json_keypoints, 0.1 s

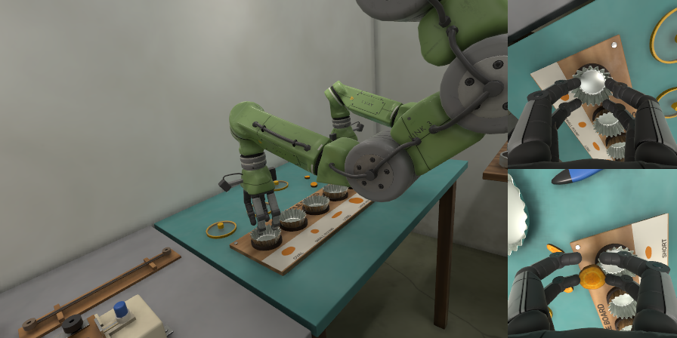R 465 -234 63, 0 -7 -100, -97 25 -1, 22, tips 19 -21 128, 18 17 127, -18 25 129, -18 -26 130. L 419 217 68, 0 0 -100, 92 -38 0, 34, tips 19 26 147, 18 -25 147, -18 -25 147, -18 25 146. Base. Camera -82 623 413, 74 -60 -30, -66 -74 -15
{"right": {"points": [465.6, -226.1, 182.7, 485.3, -239.5, 63.3, 444.9, -229.2, 62.8], "thumb": [18.6, -20.7, 128.3], "index": [18.4, 16.9, 127.1], "middle": [-18.4, 25.5, 129.4], "ring": [-18.4, -25.8, 129.6]}, "left": {"points": [419.3, 216.8, 187.6, 444.6, 206.3, 67.6, 394.3, 227.2, 67.6], "thumb": [18.5, 25.5, 146.8], "index": [18.4, -24.9, 146.6], "middle": [-18.4, -25.0, 146.8], "ring": [-18.4, 24.8, 146.4]}, "base": [0.0, 0.0, 0.000]}

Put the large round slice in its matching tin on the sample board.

{"right": {"points": [445.4, -170.8, 182.2, 464.4, -183.2, 62.6, 423.8, -173.6, 62.4], "thumb": [18.6, -21.5, 128.5], "index": [18.4, 17.4, 127.3], "middle": [-18.4, 16.0, 126.6], "ring": [-18.4, -16.3, 126.6]}, "left": {"points": [419.3, 216.8, 187.6, 444.8, 206.2, 67.7, 394.3, 227.2, 67.6], "index": [18.4, -25.3, 146.7], "middle": [-18.4, -24.7, 146.9], "ring": [-18.4, 25.5, 146.8]}, "base": [0.1, 0.1, 0.000]}
